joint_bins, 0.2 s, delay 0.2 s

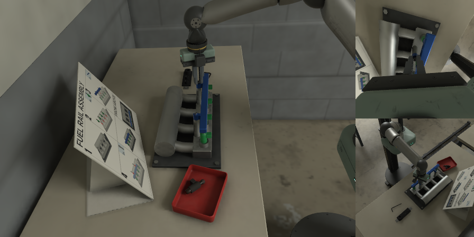R joints 52 49 55 77 -39 74 -104, 604 -217 147, 0 1 -100, -95 -31 0, 9. Torso joints 515. Camera 542 707 729, 12 -77 -63, -99 -10 -8

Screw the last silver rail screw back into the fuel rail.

121 123 113 129 140 123 211 0 129
